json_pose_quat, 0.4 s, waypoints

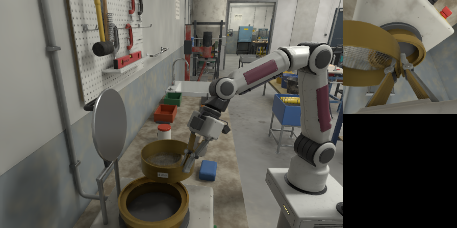R 564 225 1111, 42 33 -85, -62 79 0, 2. Camera 594 842 1540, 2 -93 -37, -100 -2 0
{"arm": {"position": [0.564, 0.225, 1.111], "rotation": [0.262, -0.313, 0.908, 0.093], "gripper": 0.002}}

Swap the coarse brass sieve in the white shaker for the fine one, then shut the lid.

{"arm": {"position": [0.526, 0.114, 1.091], "rotation": [0.256, -0.349, 0.896, 0.098], "gripper": 0.000}}
